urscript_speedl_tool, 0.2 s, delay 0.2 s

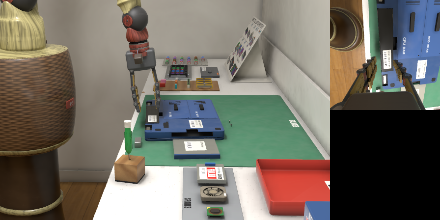R -60 428 1537, 12 99 0, 99 -12 2, 50. Base. Camera 511, 0 28 96, 100 1 0

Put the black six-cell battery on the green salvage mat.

speedl(in_tool([0.062, 0.005, 0.046, -0.02, -0.01, 0.00]), a=5)
rq_move(158)
set_base([0.000, 0.000, 0.00])
